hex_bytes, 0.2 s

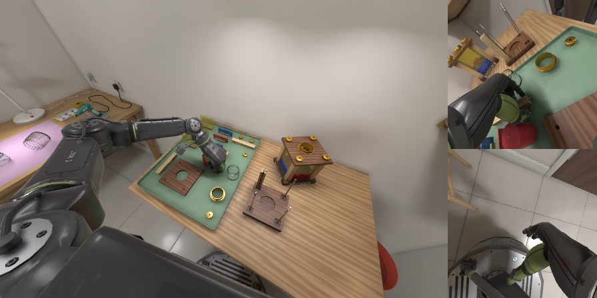R 268 979 -258, -37 77 52, 52 64 -57, 96, tips 15 -12 123, 21 106 124, 4 106 125, -13 107 122, -28 104 102. L -35 556 379, 0 100 0, -89 0 46, 16, tips 15 -25 124, 15 -68 125, 6 -43 74, -10 -40 66, -22 -39 59. Base. Head 19 48. Camera 1425, 0 74 67, 100 0 0

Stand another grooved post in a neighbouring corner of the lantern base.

8008008008008008000008008008008008008008008008008008008008008008008027FF806800800800D5A800800800800800800800800800800800800800800800800800800800800
